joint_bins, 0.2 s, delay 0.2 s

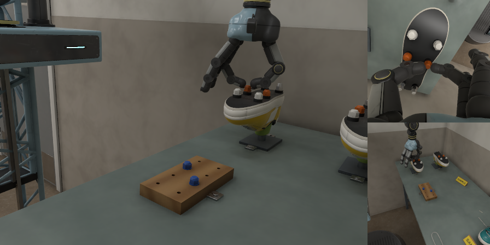R joints -74 40 -49 114 43 46 164, 545 346 955, 0 0 -100, -96 -27 0, 9, tips 0 -19 158, 30 95 177, 0 14 160, -30 95 175. Torso joints 525. Camera 819 -349 1083, -52 80 -30, 83 55 6

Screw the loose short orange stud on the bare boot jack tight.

139 122 143 127 114 123 66 25 128 128 128 128 137 122 128 128 128 128 136 123 128
